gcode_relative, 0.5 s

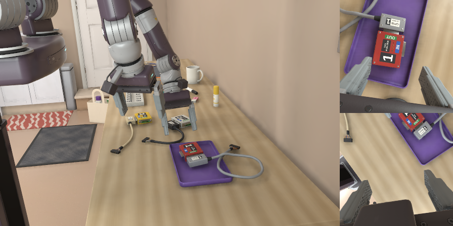R 379 -234 221, 15 31 -94, 91 -42 1, 94. L 502 -56 82, 8 -46 -88, -100 -9 -4, 83. Camera 366 -1003 491, 10 93 -34, 99 -12 -4

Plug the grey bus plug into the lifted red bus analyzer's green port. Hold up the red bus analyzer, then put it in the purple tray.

T1 G91 G1 X0.0 Y0.0 Z0.0 A0.0 B0.0 C0.0 S93.8
T2 G91 G1 X-55.8 Y30.0 Z44.2 A0.1 B0.0 C-0.3 S93.5
